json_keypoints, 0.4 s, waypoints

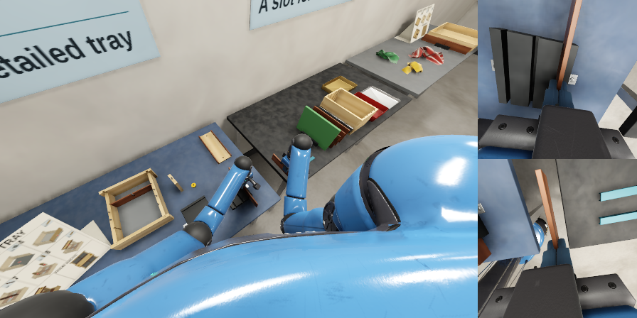R 404 -381 127, 3 1 -100, 29 -96 -1, 5. L 417 -144 54, 1 0 -100, 30 -95 0, 5. Base. Camera 97 -22 855, 51 -17 -84, -31 -95 0
{"right": {"points": [400.4, -382.5, 246.6, 400.1, -368.7, 126.8, 407.5, -392.8, 126.6]}, "left": {"points": [415.9, -144.3, 173.6, 420.5, -156.1, 53.6, 413.0, -132.2, 53.6]}, "base": [0.0, 0.0, 0.000]}

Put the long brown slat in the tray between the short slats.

{"right": {"points": [400.4, -382.4, 246.9, 400.8, -371.0, 127.0, 406.7, -390.2, 126.9]}, "left": {"points": [408.7, -135.8, 315.4, 421.4, -154.6, 197.2, 415.3, -135.4, 195.2]}, "base": [0.1, 0.0, 0.000]}
